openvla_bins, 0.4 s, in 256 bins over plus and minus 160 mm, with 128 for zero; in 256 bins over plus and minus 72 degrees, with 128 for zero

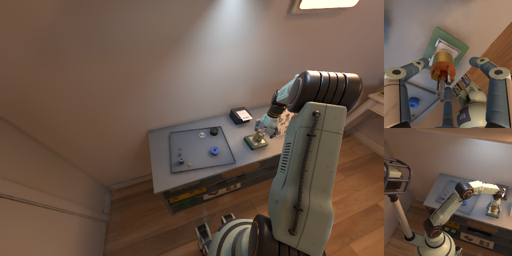R 431 42 789, -2 74 67, 29 65 -71, 85, tips 0 -50 147, 48 28 148, -40 23 146. Base. Camera 1515, 0 -67 -74

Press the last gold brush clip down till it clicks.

128 125 126 131 129 127 146 128 128 128 119 122 128 128 128 128 128 128 128
